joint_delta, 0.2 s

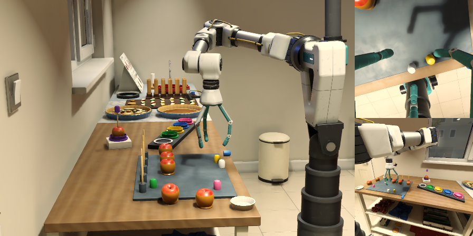R joints 108 41 -112 119 -86 75 33, 395 -98 903, 0 0 -100, -73 -68 0, 88, tips 0 -51 199, 43 25 199, -43 25 199. Torso joints 333. Base. Camera 571 1597 1379, -3 -98 -22, -100 3 -1

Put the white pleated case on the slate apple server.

R482378528470510491592501t500500500i500500500m500500500
